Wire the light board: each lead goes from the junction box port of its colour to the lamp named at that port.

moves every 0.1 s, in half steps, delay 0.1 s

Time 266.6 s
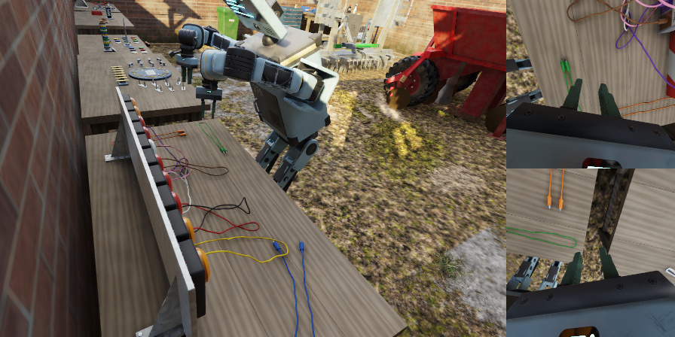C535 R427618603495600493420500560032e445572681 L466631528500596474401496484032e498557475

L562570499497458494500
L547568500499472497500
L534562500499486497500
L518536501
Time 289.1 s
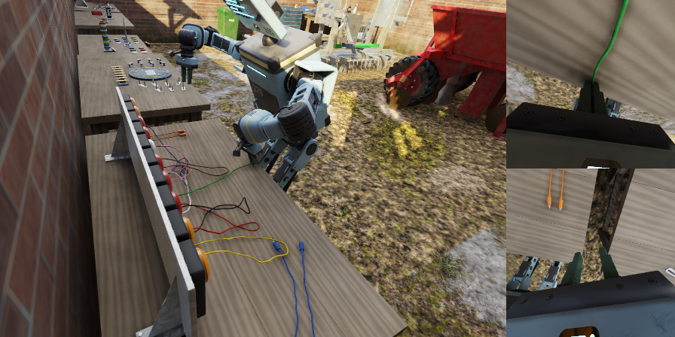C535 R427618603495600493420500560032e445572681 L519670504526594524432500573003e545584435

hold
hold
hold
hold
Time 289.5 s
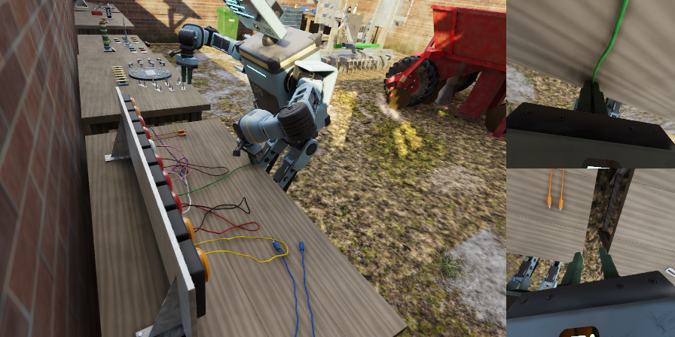C535 R427618603495600493420500560032e445572681 L519670504526594524432500573003e545584435

hold
L498496499
L488478493
L475458487499500502500
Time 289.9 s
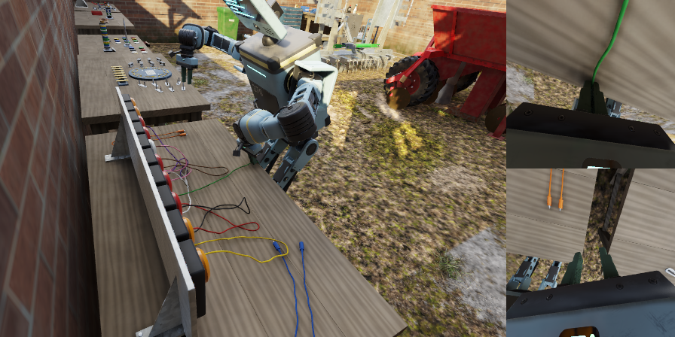C535 R427618603495600493420500560032e445572681 L519670504526594524432500573003e545584435

L466442484496500503500
L458432482495500504500e495452504
L452430483494500508500e492450507
L450432487491500509500
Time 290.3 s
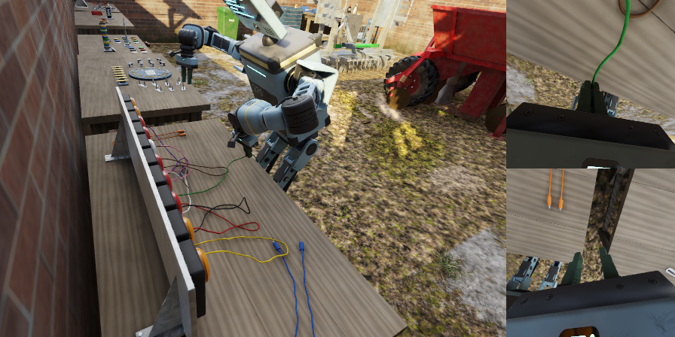C535 R427618603495600493420500560032e445573681 L512657501524595522431500573003e546576435

L448432488490500510500
L442436489489500512500
L438442489486500513500
L434446492485500515500
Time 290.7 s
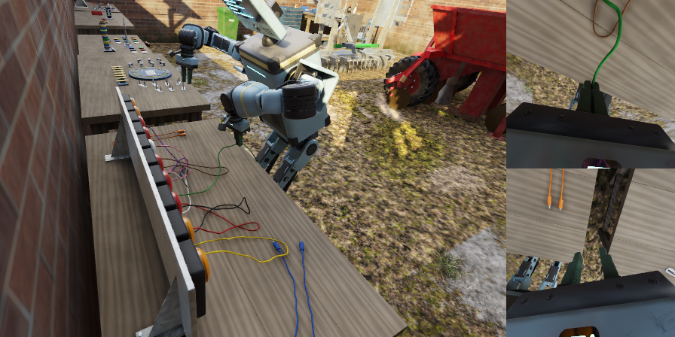C535 R427618603495600493420500560032e445573681 L500642498516598515431500573003e543567437

L431450493487500516500e470458522
L428456495484500517500
L422466501484500517500
L418478508484500517500
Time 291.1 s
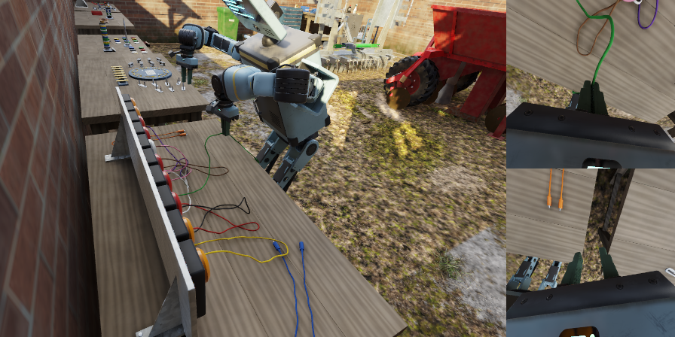C535 R427618603495600493420500560032e445573681 L485631497504600504432500573003e536558441

L417494515487500516500
L418506522487500516500
L421518528488502514500e434496546
L426526533489502512500
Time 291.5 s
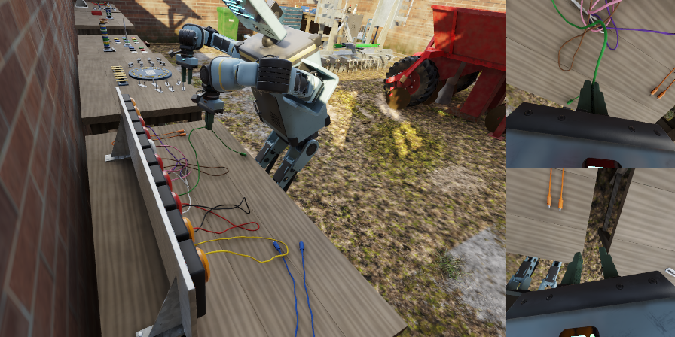C535 R427618603495600493420500560032e445573681 L467629500493599493431500573003e522556450

L437530532493500510500
L454528527495500509500
L476516515497500505500
L494506503
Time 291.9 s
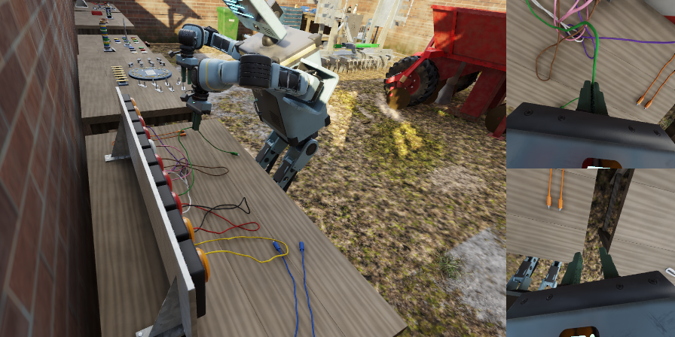C535 R427618603495600493420500560032e445573681 L453634507485598486432500573003e510557459

hold
L500500500
hold
hold
